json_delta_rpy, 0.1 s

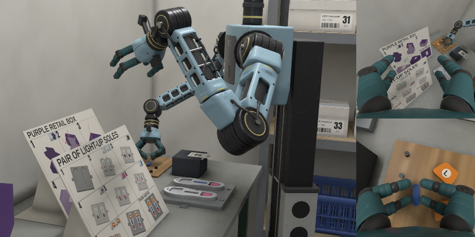R 357 -385 32, 7 51 -86, 99 -13 0, 13, tips 19 -15 109, 19 15 109, -19 15 109, -19 -15 109. L 412 198 454, 44 -69 -57, -85 -53 0, 85, tips 19 51 131, 19 -51 131, -19 -51 131, -19 51 131. Base. Camera 383 1582 592, -7 -98 -19, -100 6 3

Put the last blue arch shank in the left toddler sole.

{"right": {"position": {"x": 0.2, "y": -0.1, "z": -2.0}, "rotation": {"roll": 0.0, "pitch": 0.0, "yaw": 0.3}}, "left": {"grip": 0.77}}
